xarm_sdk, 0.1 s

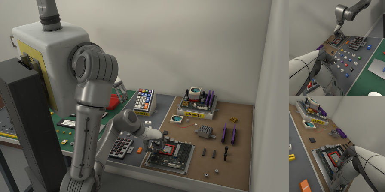R 306 -196 38, 2 -2 -100, 84 -54 2, 12, tips 16 31 122, 18 71 123, 7 47 77, -11 44 69. L 378 193 133, 0 0 -100, -14 99 -1, 104, tips 9 10 133, 25 -112 135, 7 -113 135, -11 -113 131. Base. Camera -307 -903 880, 54 67 -51, 75 -66 -7
right.set_servo_cartesian([306.4, -196.0, 38.0, 178.7, 0.2, 57.1])
right.set_gripper_position(102)
right.move_thumb(16.4, 30.6, 121.7)
right.move_index(18.0, 71.0, 123.3)
right.move_middle(6.7, 47.3, 76.7)
right.move_ring(-10.9, 43.6, 68.5)
left.set_servo_cartesian([378.2, 193.0, 132.8, -179.7, 0.1, -172.0])
left.set_gripper_position(850)
left.move_thumb(8.8, 9.9, 133.1)
left.move_index(24.9, -112.5, 134.8)
left.move_middle(6.5, -112.6, 135.3)
left.move_ring(-11.3, -113.2, 131.3)
base.move(0.0, 0.0, 0.0)

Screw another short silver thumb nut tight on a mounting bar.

right.set_servo_cartesian([308.0, -201.6, 58.0, 178.7, 0.3, 62.6])
right.set_gripper_position(100)
right.move_thumb(16.5, 30.7, 121.8)
right.move_index(18.2, 70.5, 123.6)
right.move_middle(6.3, 47.4, 78.9)
right.move_ring(-10.8, 43.6, 71.0)
left.set_servo_cartesian([378.1, 193.0, 132.8, -179.7, 0.1, -172.0])
base.move(0.0, -0.1, 0.0)
